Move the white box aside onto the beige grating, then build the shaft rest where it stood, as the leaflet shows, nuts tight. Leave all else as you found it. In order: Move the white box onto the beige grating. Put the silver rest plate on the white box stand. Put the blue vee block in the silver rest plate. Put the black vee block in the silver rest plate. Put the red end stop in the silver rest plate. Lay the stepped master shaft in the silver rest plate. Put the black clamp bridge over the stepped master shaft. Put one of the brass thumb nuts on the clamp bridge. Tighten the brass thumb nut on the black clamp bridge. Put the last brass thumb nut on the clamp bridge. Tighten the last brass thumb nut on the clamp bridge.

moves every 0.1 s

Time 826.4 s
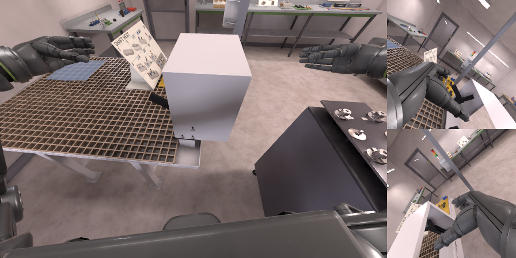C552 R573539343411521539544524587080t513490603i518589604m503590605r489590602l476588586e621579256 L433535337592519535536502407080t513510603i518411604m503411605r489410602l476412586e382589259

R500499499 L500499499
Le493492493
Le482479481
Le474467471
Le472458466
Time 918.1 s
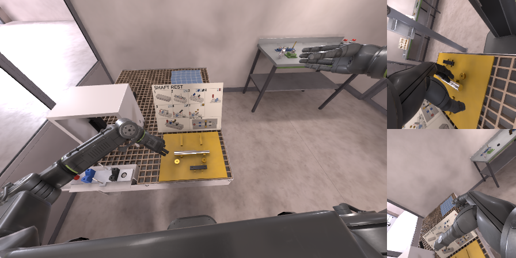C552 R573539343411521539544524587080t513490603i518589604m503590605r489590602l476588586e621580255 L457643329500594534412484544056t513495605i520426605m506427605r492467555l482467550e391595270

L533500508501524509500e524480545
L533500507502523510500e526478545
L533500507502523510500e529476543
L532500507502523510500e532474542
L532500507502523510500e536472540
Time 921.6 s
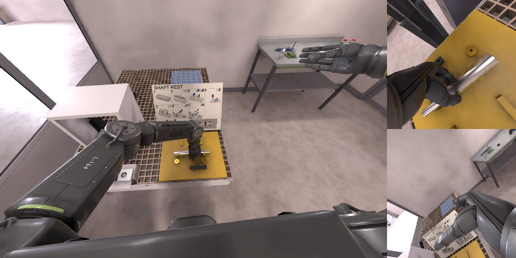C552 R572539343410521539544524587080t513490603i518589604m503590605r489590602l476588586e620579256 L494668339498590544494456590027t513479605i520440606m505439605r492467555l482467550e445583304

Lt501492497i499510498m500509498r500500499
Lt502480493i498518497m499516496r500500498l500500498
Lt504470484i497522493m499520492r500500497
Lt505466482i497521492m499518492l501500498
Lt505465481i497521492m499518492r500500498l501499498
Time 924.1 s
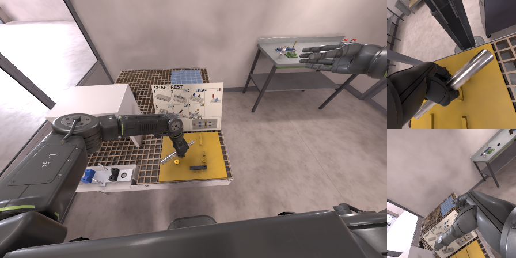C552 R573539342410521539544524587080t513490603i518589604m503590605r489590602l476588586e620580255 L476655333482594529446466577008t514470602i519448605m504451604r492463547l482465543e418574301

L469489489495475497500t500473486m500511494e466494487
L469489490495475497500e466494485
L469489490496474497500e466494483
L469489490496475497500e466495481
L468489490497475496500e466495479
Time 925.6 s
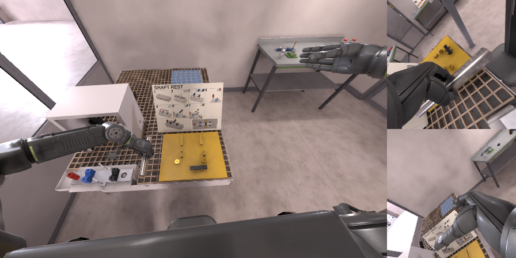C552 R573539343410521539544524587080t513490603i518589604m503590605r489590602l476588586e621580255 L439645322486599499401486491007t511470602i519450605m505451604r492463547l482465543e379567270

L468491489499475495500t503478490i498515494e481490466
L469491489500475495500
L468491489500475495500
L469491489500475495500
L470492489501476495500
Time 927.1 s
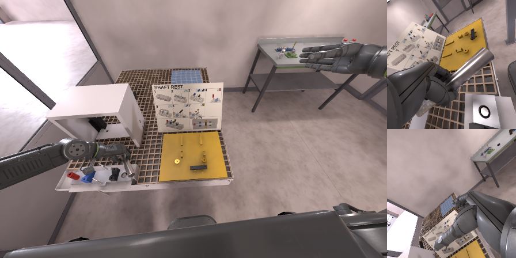C552 R573539343411521539544524587080t513490603i518589604m503590605r489590602l476588586e621580255 L419641315499600496421496439006t511470602i520450604m505451604r492463547l482465543e370562247

L502497498
hold
hold
hold
L501497499
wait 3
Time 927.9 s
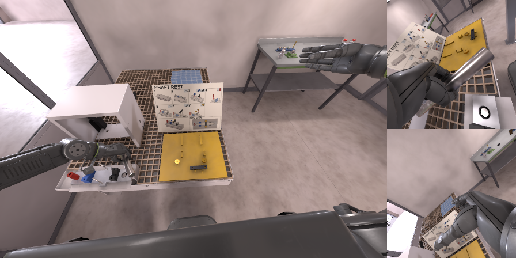C552 R573539343411521539544524587080t513490603i518589604m503590605r489590602l476588586e621579255 L419641315499600496421496439006t511470602i520450604m505451604r492463547l482465543e370562247

Lt505478490i497515493m499508495e500506496
Le501512495
Le501516492
Lt505476489i498516493m500509495e501516492
Lt504474487i498518492m500509495e502517493
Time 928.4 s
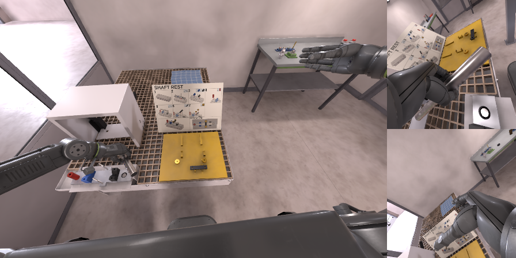C552 R573539343411521539544524587080t513490603i518589604m503590605r489590602l476588586e621580255 L419641315499600496421496439005t513469602i518450604m505452603r492463547l482465543e370566244

Lt504470485i498521491m500512494e502517492
Lt503471485m499512494e503519491
Lt503472486i495517492e504521491
Lt503475489i497517493m498509496e505523490
Lt503478490i497516493m499507496e506525490
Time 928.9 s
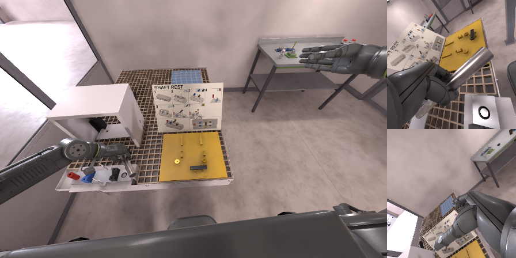C552 R573539343411521539544524587080t513490603i518589604m503590605r489590602l476588586e621580255 L419642315499600495420496440005t512470603i517451604m505454603r492463547l482465543e371574241

Lt503479492i498515494m500506497e508529489
Lt502481493m499504498e511534488
Le515540487
Lt501481493i497512496m500503498e520545487
Lt502483494i497509497m500502498e525549488
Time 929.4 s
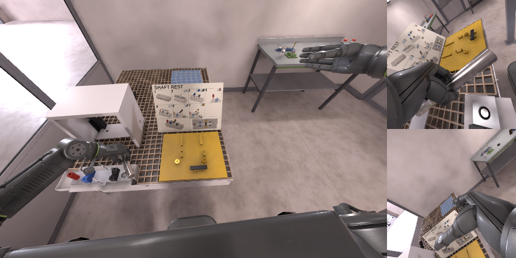C552 R573539343410521539544524587080t513490603i518589604m503590605r489590602l476588586e621579256 L419641315499600496420497440006t512472604i520452605m505454604r492463547l482465543e375587236

Lt502485495i497508497m500501499e522538492
Lt501487496m500501499
Lt501488496
Lt501486495
Lt502484495
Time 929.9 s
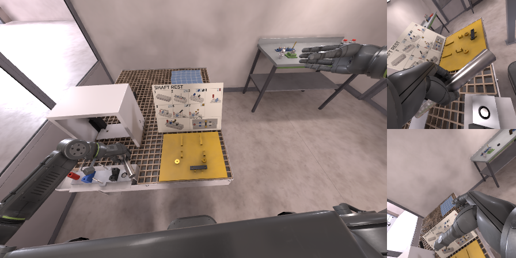C552 R573539343411521539544524587080t513490603i518589604m503590605r489590602l476588586e621580256 L419642315499600496421497439007t512472604i520452605m505453604r492463547l482465543e381597233

Lt502482494i498510496
Lt502481493i498511496m500503498
L497496497500497499500t501483494
L492496496501493499500t501486495
L484495493502487498500m500502499
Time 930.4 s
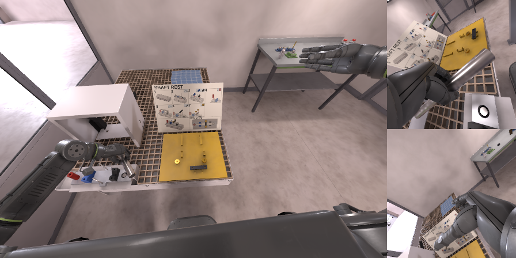C552 R573539343411521539544524587080t513490603i518589604m503590605r489590602l476588586e621580255 L418641315500600496423497436007t512472604i519451605m505453604r492463547l482465543e381597232

L477493491503482498500
L472493489503478498500
L469493489504476498500t501486495i499511496
L469494489504475498500
L468494489504475498500t501487496i498510496
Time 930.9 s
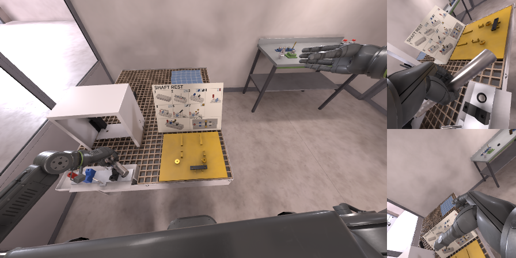C552 R573539343410521539544524587080t513490603i518589604m503590605r489590602l476588586e621580256 L408640312503600501444503418007t512472604i521452605m505453604r492463547l482465543e379592221

L469495489504475498500m500501499
L468496488504475498500
L469497488504475499500t502484494
L469497488504475499500
L469498488504475499500t502482493i499510496m499503499
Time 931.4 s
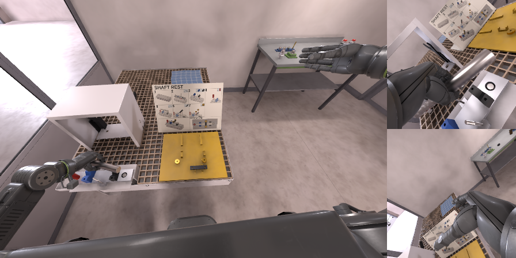C552 R573539343410521539544524587080t513490603i518589604m503590605r489590602l476588586e621580256 L394639308504600509478510403007t512472604i519452605m505452604r492463547l482465543e384594208

L469499488504475499500t502481492i498512495m499504498
L474500490504478499500t502480492
L479500492503482500500t501482493
L487499494502488500500t501481493
Lt501483493
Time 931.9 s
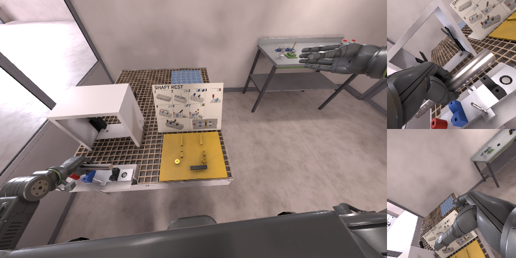C552 R573539343411521539544524587080t513490603i518589604m503590605r489590602l476588586e621580256 L384640305502599514504514401006t512472604i519452604m505453604r492463547l482465543e391600202

hold
Lt501484494m500503499
Lt502481493
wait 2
Lt501483494
L501497499
L501497500t501484495i499511496m500502499
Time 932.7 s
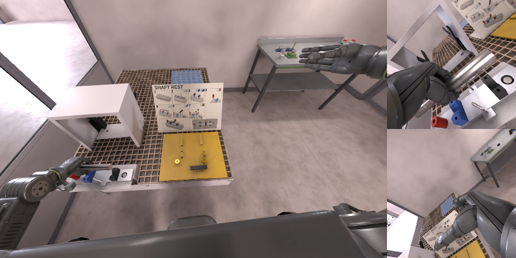C552 R573539343411521539544524587080t513490603i518589604m503590605r489590602l476588586e621580256 L384640305501599514505514401007t512472604i519452604m505453604r492463547l482465543e392600201

hold
hold
Lt502485495i498509497m500501499
Lt502486495
Lt502487496i498508497
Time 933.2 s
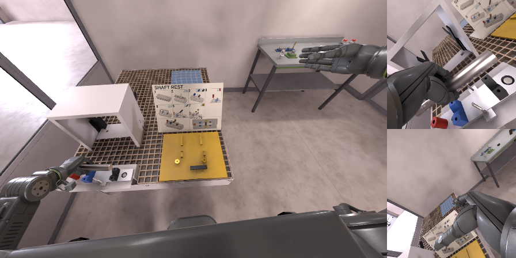C552 R573539343411521539544524587080t513490603i518589604m503590605r489590602l476588586e621580256 L384640305501599514505514401007t511473604i520452605m505453604r492463547l482465543e392600202

L501499498m500501499
L501503498t502484494
L501507498500499500500
L501511499t503483494i498509496m500502499
L501513499500498500500t503481493i498510496m500503499
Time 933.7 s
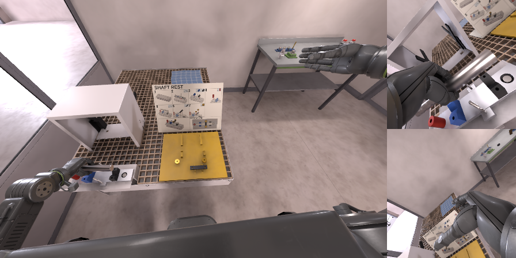C552 R573539343411521539544524587080t513490603i518589604m503590605r489590602l476588586e621580256 L384643305501599514506514401007t512472604i520452605m505452604r492463547l482465543e392601202

L501514499t503480492
L501514499501498500500i498511496
L501515498501498500500t502483494
L501515498500498500500
L501515498500498500500t502485495i497510496m500502499
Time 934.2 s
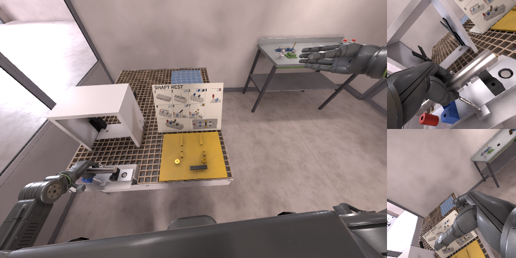C552 R573539343411521539544524587080t513490603i518589604m503590605r489590602l476588586e621580256 L384651305500599515508514401007t512472604i521452605m505453604r492463547l482465543e395605202

L500515499500498500500t502486495i497509496m500501499
L500514499
L500514499t502487496
L500513498t502482494i499510496m500502499
L499511498t503480493i498511496m500503499
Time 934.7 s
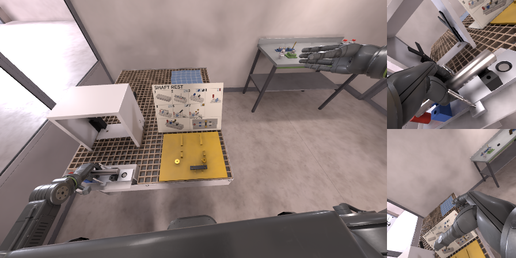C552 R573539343411521539544524587080t513490603i518589604m503590605r489590602l476588586e621580256 L384657305500599515510514402007t512472604i520452604m505452604r492463547l482465543e397607203

L497506498t503480492
L496502499t502483494i498511496
Lt502485495
Lt502486495i499511496m500502499
Lt502486495i498510496m500501499
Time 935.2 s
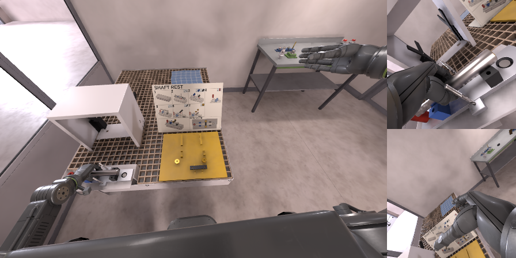C552 R573539343410521539544524587080t513490603i518589604m503590605r489590602l476588586e621580256 L383659305500599515510515402007t512472604i520452605m505453604r492463547l482465543e397607204

Lt502487496i498509497
Lt502487496
L500500499t502488496i498507497
Lt501495499i499503499m500501500
Lt500501500i500500499m500499500
Lt500501500i500499500
Lt500501500i500499500m500498500
Lt500502500i500498500m500497500
Lt500504500i500495500m500495500
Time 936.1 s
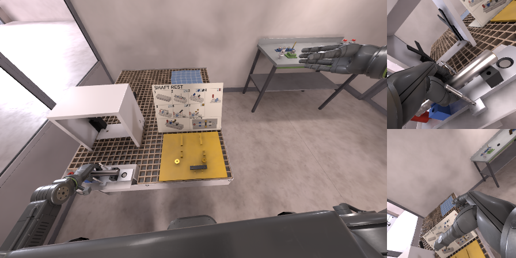C552 R573539343411521539544524587080t513490603i518589604m503590605r489590602l476588586e621580256 L383659305500599515510515402013t512476604i520450605m506450604r492464547l482465543e397607204

Lt501511500i500487500m500488501r500501502l501502502
Li500487501m500488501r500502505l500501504
Lt501507500m500490501r500501504l500501504
Lt500502500r500502507
Lr500501506l500501504
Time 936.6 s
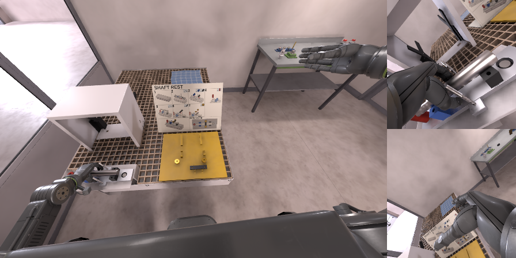C552 R573539343410521539544524587080t513490603i518589604m503590605r489590602l476588586e621580256 L383659305500599515510515402037t513486604i520436605m506436605r492466552l482467547e396607204

L499500499r500501507
L499496499l501501502
L499490500r499500505l501500501
L500477500
L501462500r499500500
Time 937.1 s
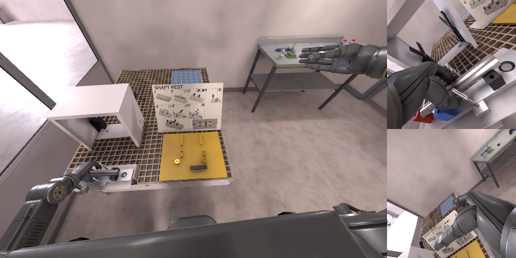C552 R573539343411521539544524587080t513490603i518589604m503590605r489590602l476588586e621580256 L383654305500599515510515402037t513485604i520436606m506436605r491467559l482468550e396606203

L511453500501500500500r500499498
L523451500502500502500r500499497
L541463502504500503500r501500498
L556479504506500504500i500499500e529524497
L567494505507501504500e541533500
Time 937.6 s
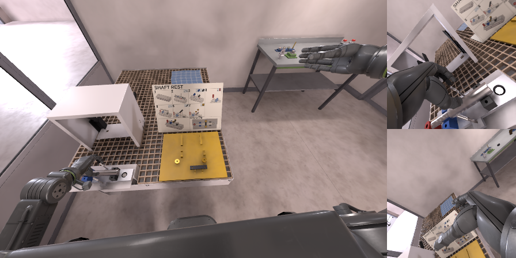C552 R573539343411521539544524587080t513490603i518589604m503590605r489590602l476588586e621579256 L396640306496598519510519402037t513485604i520436605m506436605r492466556l482468550e398607201

L572501506507501503500e549536501
L574504507506501502500e553534504
L573506507506501500500
L573507507505501499500
L572508507504501497500
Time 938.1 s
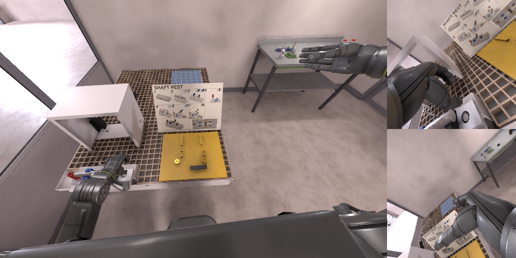C552 R573539343411521539544524587080t513490603i518589604m503590605r489590602l476588586e621579256 L425642310494596527508527404037t513485604i520436605m506436605r492466556l482468550e419620202

L572508507502502495500e549517508
L572509507501502494500e532512511
L572510507500502493500e516509515
L571511507500502493500e507509521
L571511507498502494500e504510528
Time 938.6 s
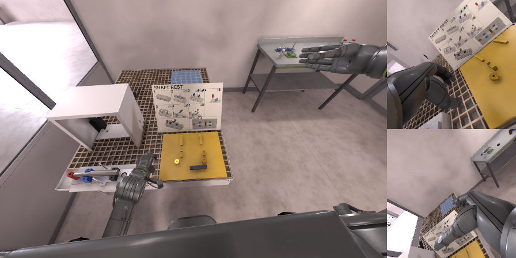C552 R573539343411521539544524587080t513490603i518589604m503590605r489590602l476588586e620579256 L454646313502596527508527404037t513485604i520436605m506436605r492466556l482468550e433626207

L571512507496502495500e504511536
L571512507493502497500e512512543
L571513508490501499500e528511542
L570514508488501501500
L571514508486501502500e551505542
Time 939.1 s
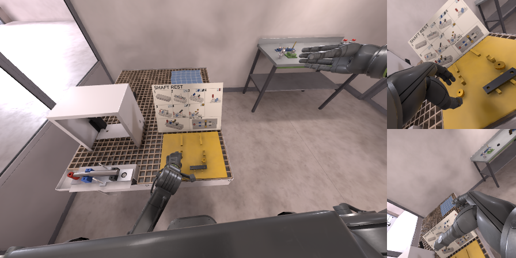C552 R573539343411521539544524587080t513490603i518589604m503590605r489590602l476588586e621579256 L483652316504599516508516402037t513485604i520436605m506436605r492466556l482468550e441630222

L568513507486502503500e542502549
L563513507486502503500e537498548
L546513505489501503500e527496536
L528515503e516497523
L512511500e505498511
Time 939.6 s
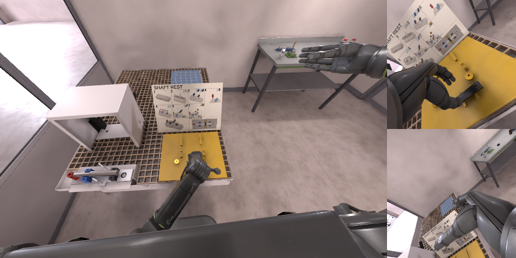C552 R572539343411521539544524587080t513490603i518589604m503590605r489590602l476588586e620579256 L503658318500600501506501400037t513485604i520436605m506436605r492466556l482468550e455630238

L503507499
hold
hold
hold
hold
hold
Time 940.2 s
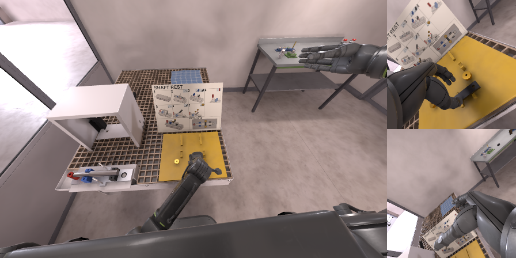C552 R572539343410521539544524587080t513490603i518589604m503590605r489590602l476588586e620579256 L504659318500600500506500400037t513485604i520436605m506436605r492466556l482468550e455630239

hold
L498500499
L497500499
hold
hold
hold
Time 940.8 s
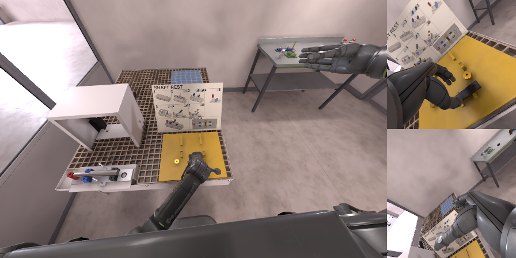C552 R572539343410521539544524587080t513490603i518589604m503590605r489590602l476588586e620579256 L503659319500600500506500400037t513485604i520436605m506436605r492466556l482468550e454630239

L499504498t500499500i500501500m500501500e497501503
L499510498499500500500t500496500i500502500m500502500r500500499e493501505
L499518498t501488498i500506499m500506498r500500498l500499499e489501508
L499523499t500497500i500502500m500502500r500500499l500499500e490500507
L499523499t500502500
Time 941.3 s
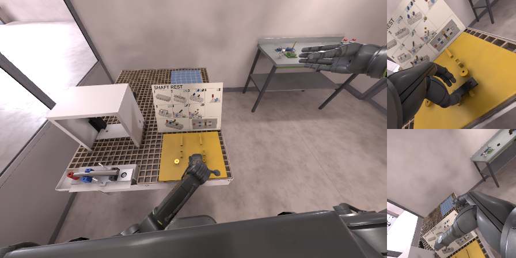C552 R572539343411521539544524587080t513490603i518589604m503590605r489590602l476588586e620579256 L503665318500600500506500400026t513479604i520439605m506440605r492466555l482467549e452630241

L499519499m500498501r500500501l500500501
L499512499
hold
hold
hold
hold
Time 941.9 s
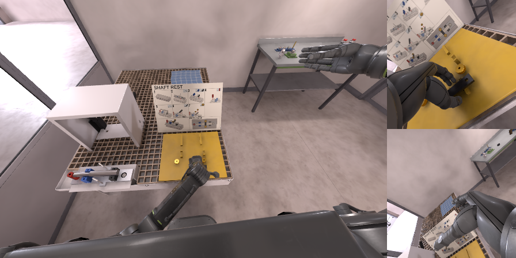C552 R572539343410521539544524587080t513490603i518589604m503590605r489590602l476588586e620579256 L503669318500600500506500400032t513483604i520439605m506438605r492466556l482467550e451630241

Lt500495500i500505500m500505500
hold
Li500506500m500505500
Lt500496500i500506500m500505500
Lt500497500i500506500m500505500
